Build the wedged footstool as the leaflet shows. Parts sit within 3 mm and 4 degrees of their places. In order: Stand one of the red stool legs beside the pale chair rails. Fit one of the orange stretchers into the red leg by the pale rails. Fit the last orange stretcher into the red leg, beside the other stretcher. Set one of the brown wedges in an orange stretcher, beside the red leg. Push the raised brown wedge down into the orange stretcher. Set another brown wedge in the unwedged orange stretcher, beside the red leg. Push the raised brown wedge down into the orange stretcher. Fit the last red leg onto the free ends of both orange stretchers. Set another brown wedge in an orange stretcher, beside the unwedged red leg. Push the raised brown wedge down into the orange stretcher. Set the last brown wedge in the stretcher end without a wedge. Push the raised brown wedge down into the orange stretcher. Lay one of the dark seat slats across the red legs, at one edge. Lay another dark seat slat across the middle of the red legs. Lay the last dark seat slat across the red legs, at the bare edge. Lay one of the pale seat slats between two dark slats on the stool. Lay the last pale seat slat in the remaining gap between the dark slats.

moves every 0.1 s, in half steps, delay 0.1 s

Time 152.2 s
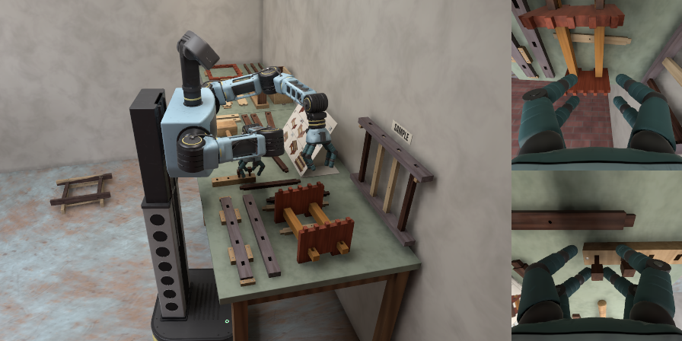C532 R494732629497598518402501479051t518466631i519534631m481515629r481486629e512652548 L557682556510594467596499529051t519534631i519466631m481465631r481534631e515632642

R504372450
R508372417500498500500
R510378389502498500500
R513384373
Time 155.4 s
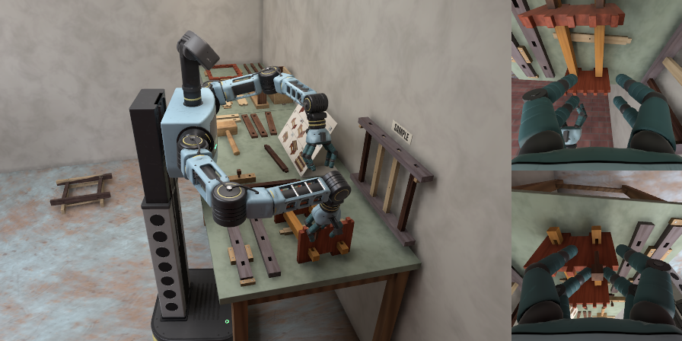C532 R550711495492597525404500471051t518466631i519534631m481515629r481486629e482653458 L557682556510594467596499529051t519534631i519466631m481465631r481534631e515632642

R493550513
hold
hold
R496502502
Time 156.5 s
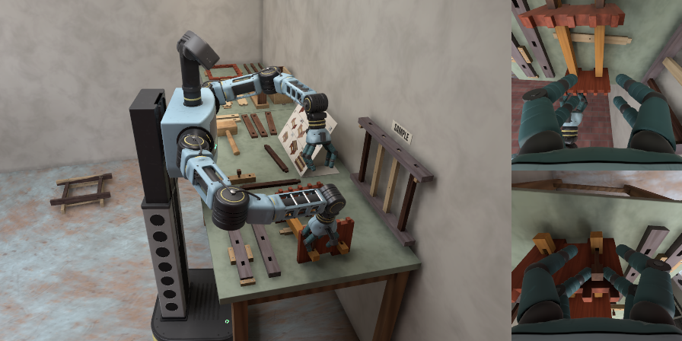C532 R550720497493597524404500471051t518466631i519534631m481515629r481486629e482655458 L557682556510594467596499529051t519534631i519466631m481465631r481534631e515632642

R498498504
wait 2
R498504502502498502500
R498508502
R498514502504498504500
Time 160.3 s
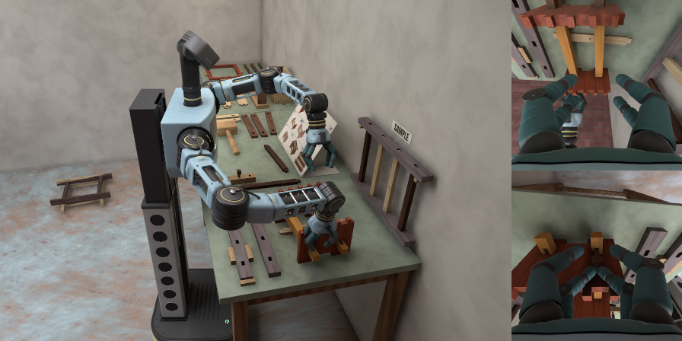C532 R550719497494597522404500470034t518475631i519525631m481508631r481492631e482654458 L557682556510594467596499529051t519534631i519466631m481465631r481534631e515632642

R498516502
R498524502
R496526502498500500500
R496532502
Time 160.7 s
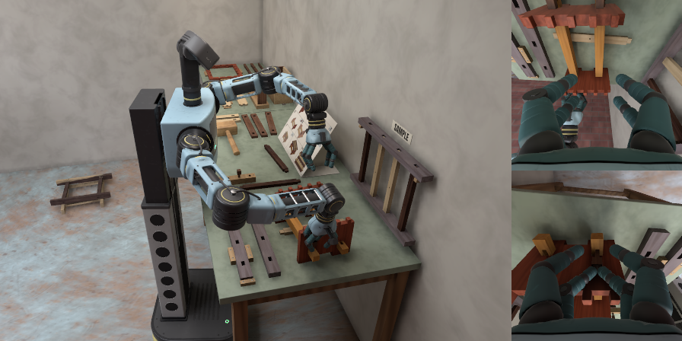C532 R550721497494597522404501470034t518475631i519525631m481509631r481493631e482655459 L557682556511594467596499529051t519534631i519466631m481465631r481534631e515632642

R496534502m500498500r500499501
R496532502m500497499r500498501
R496530502m500496499
Rr500497502
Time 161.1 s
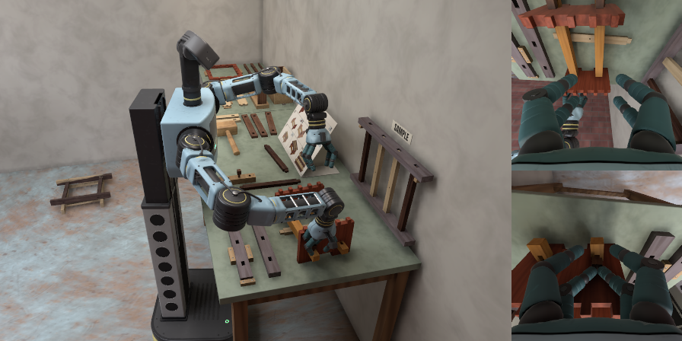C532 R550726497494598521404500470034t518475631i519525631m481508631r481492631e483656459 L557682556510594467596499529051t519534631i519466631m481465631r481534631e515632642

R496514502m500496498
hold
hold
R498488498m500499500r500500501
R499462492m500499500r500500501
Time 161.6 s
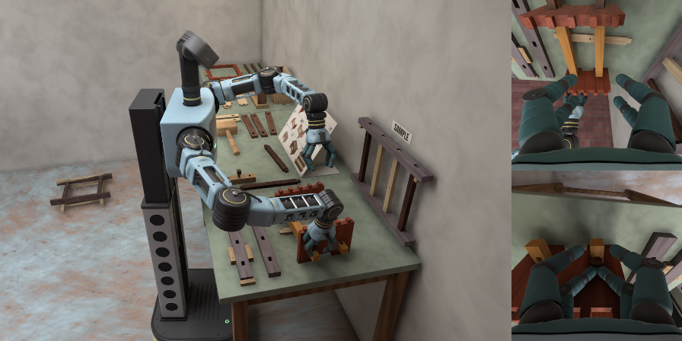C532 R550726497494597521404501470034t518475631i519525631m481508631r481492631e483657459 L557682556510594467596499529051t519534631i519466631m481465631r481534631e515632641

R505420482t500499500i500501500m500501500r500499500
R504382476t500497500i500503500m500512500r500489499e493462492
R495360490t500499500i500500501m500516500r500485499
R483356515t500502500i500498500r500487500
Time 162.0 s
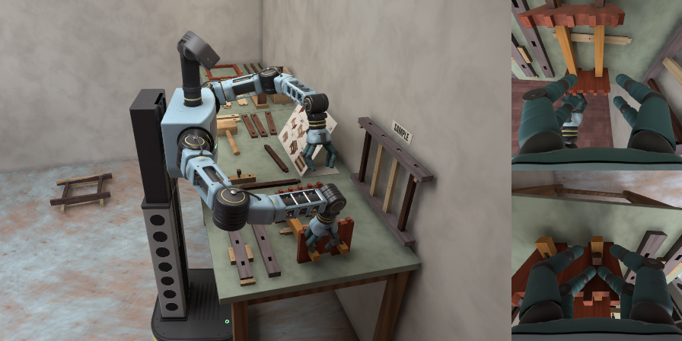C532 R551715494494598521404500471037t518473631i519527631m481513631r481487631e481652458 L558682556510594467596499529051t519534631i519466631m481465631r481534631e514632642

R462384561498502500500r500492500
R443418602
R429454633
R422474648500502502500
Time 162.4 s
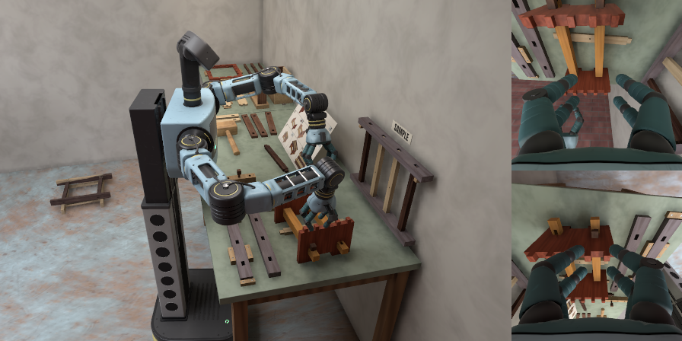C532 R545698503495598520404501471033t518476631i519525631m481523631r481476631e480649457 L557682556510594467596499529051t519534631i519466631m481465631r481534631e515633642

R419488654500502502500
R417496656
R415498656500502502500e555494534
R415500658
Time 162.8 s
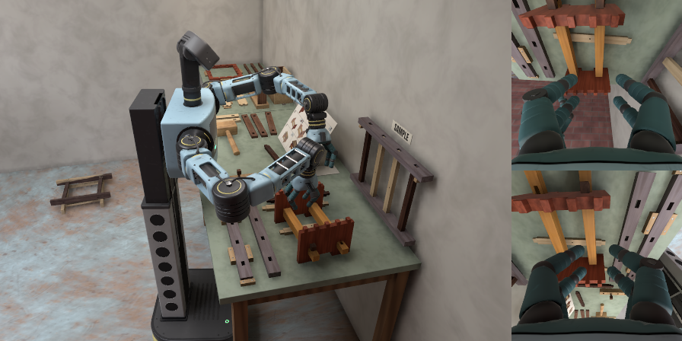C532 R534695526495598519404500472032t518476631i519524631m481524631r481476631e486648460 L557682556510594467596499529051t519534631i519466631m481465631r481534631e515632642

R415500658502502500500
R417500658502502500500
R415504658502504500500
R415508658
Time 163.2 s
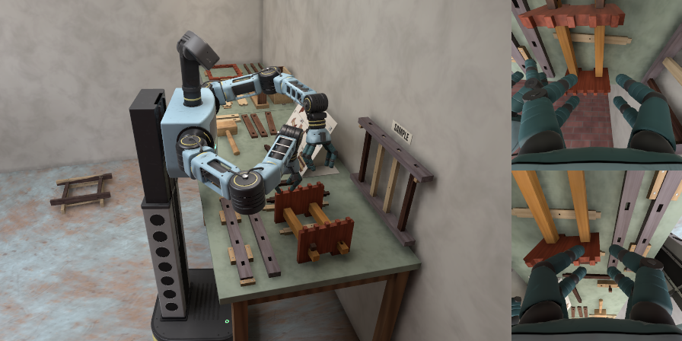C532 R520695552495598519404501474032t518476631i519524631m481524631r481476631e498647470 L557682556510594467596499529051t519534631i519466631m481465631r481534631e515632641

R415516656e591496622
R417522656502502502500e584494634
R417530654e574502645
R417538654500502502500e563508656
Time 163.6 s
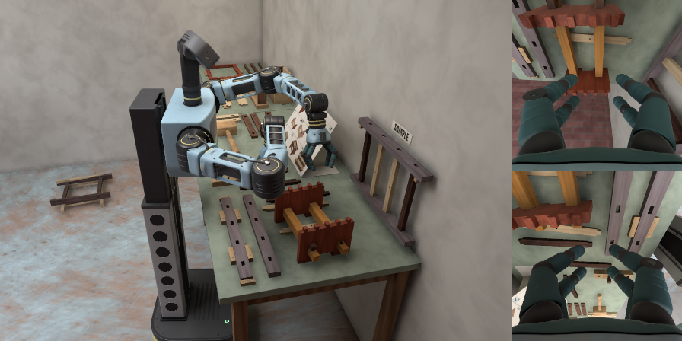C532 R510698573496598518403500475032t518476631i519524631m481524631r481476631e512646490 L557682556510594467596499529051t519534631i519466631m481465631r481534631e515632641

R416544652
R416548652502504500500
R416550650
R418552650
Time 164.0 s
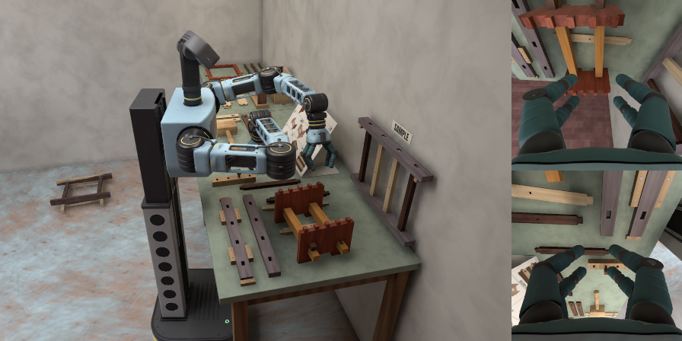C532 R498705596495598517403500476032t518476631i519524631m481524631r481476631e518648516 L557682556510594467596500529051t519534631i519466631m481465631r481534631e515632641

R420556646502502500500
R423560638502502500500
R436574613
R452584584
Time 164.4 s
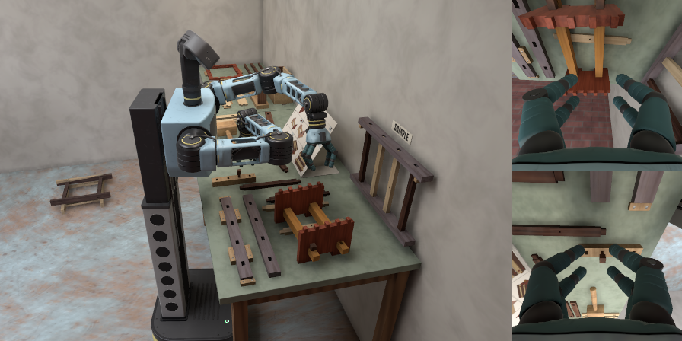C532 R485715620495598517403499477032t518476631i519524631m481524631r481476631e515653540 L557682556510594467596500529051t519534631i519466631m481465631r481534631e515632641

R469584550
R482574525
R491550509
R494528502
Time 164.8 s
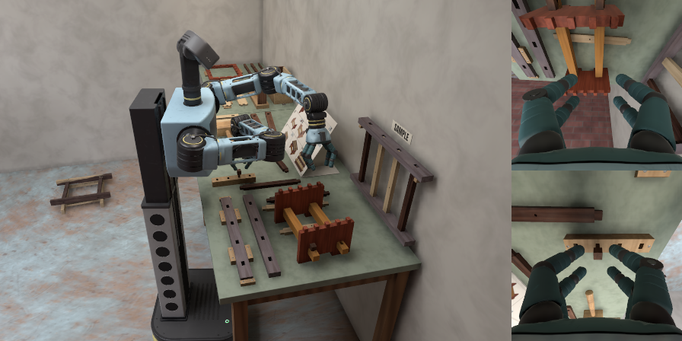C532 R482726626496598518403500478032t518476631i519524631m481524631r481476631e512658547 L557682556510594467596499529051t519534631i519466631m481465631r481534631e515632641

hold
hold
hold
hold
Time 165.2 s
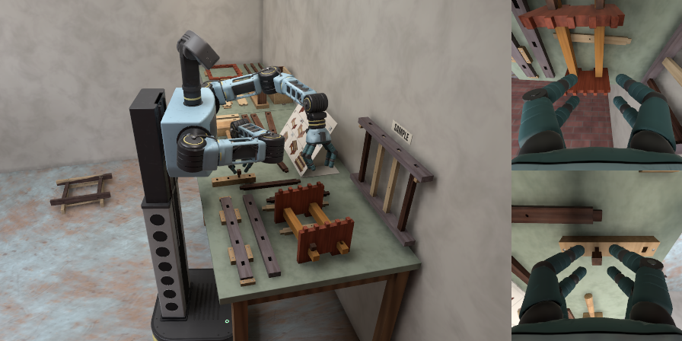C532 R482728627496598518403500477032t518476631i519524631m481524631r481476631e511659547 L557682556510594467596499529051t519534631i519466631m481465631r481534631e515632642

hold
hold
R500500496
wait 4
R498514498
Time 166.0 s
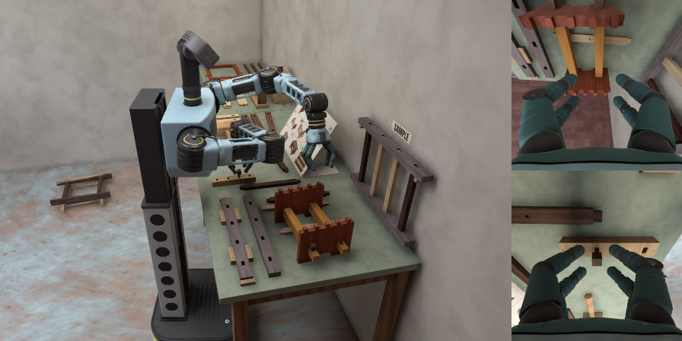C532 R482728626496598518403500477032t518476631i519524631m481524631r481476631e512659547 L557682556510594467596499529051t519534631i519466631m481465631r481534631e515632642

R498530498498502500500
R498540498
R498542498
R498530500
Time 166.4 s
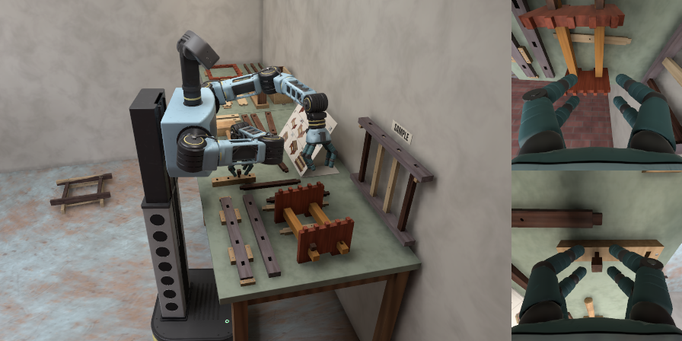C532 R482733626496598518402499478032t518476631i519524631m481524631r481476631e511661547 L557682556510594467596499529051t519534631i519466631m481465631r481534631e515632641

R498518498
hold
hold
hold
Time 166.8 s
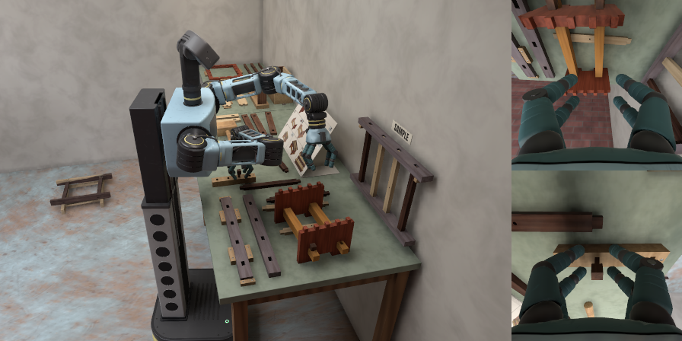C532 R482736626496598518402500478032t518476631i519524631m481524631r481476631e510663547 L557682556510594467596499529051t519534631i519466631m481465631r481534631e515632641

hold
Rt500490500i500510500m500490500r500509501
Rm500483495r500517495
Rm500483494r500517494
Rm500484493r500517493
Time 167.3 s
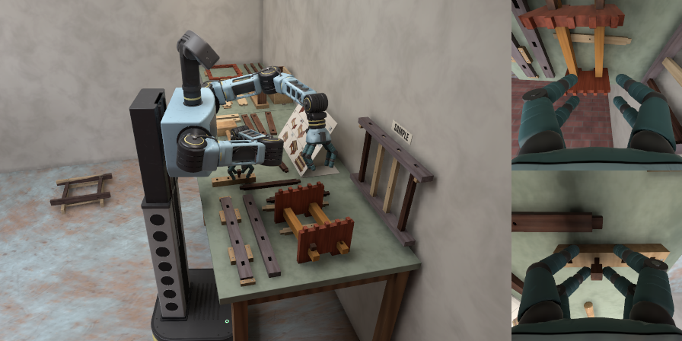C532 R482736626496598518402500478050t518467631i519533631m481515630r481485630e510663547 L557682556510594467596499529051t519534631i519466631m481465631r481534631e515632642

Rm500484493r500516493
hold
Rm500484493
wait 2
R498478500
R498452498
R500416494
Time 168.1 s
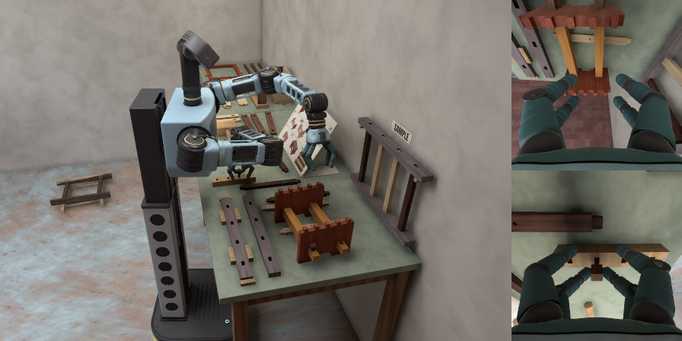C532 R482733626496598518402499478052t518466631i519534631m481514629r481485629e511661547 L557682556510594467596499529051t519534631i519466631m481465631r481534631e515632642

R505388484
R515376457
R529374426502498500500
R539380399
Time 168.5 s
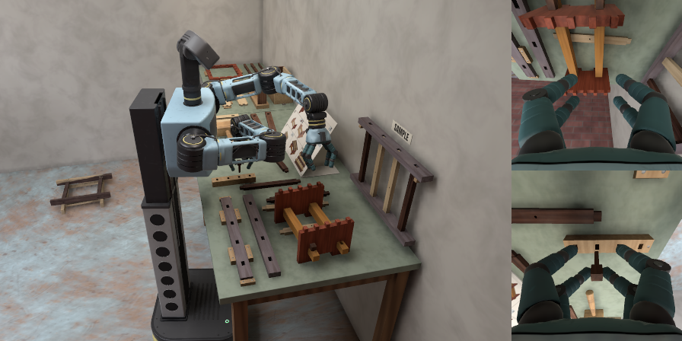C532 R483718623496598518402500478052t518466631i519534631m481514629r481485629e514654541 L557682557510594467596499529051t519534631i519466631m481465631r481534631e515632642

R546384383
R547388376500498500500
R547390374500498500500
R547394374500498502500
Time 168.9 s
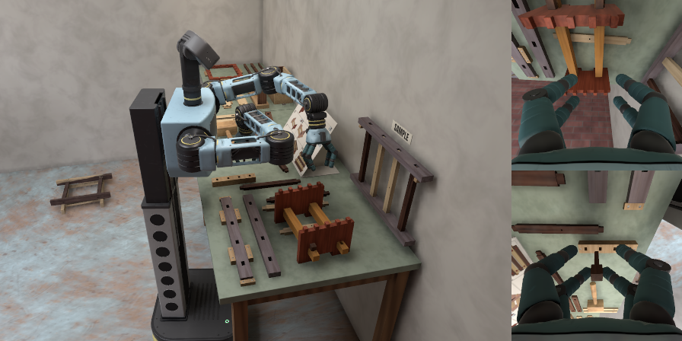C532 R490700606496598520403500478052t518466631i519534631m481514629r481485629e518646521 L557682556511594467596499529051t519534631i519466631m481465631r481534631e515632642

R549396372500498502500
R555400370500496502500
R559406368500496500500
R565414365
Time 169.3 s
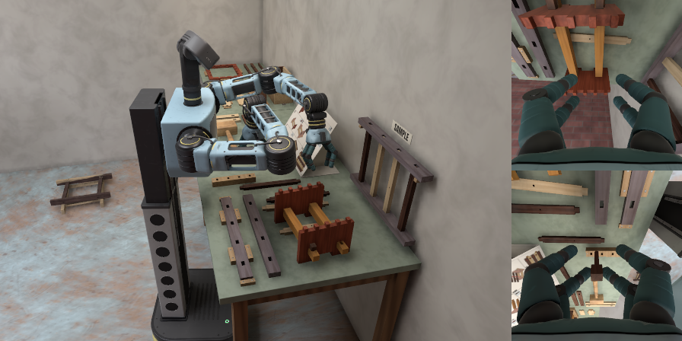C532 R498684586495598521403500476052t518466631i519534631m481514629r481485629e515642498 L557682556511594467596499529051t519534631i519466631m481465631r481534631e515632642

R571424363500498500500
R579440362500498500500
R587456362500498502500
R597474363500498502500
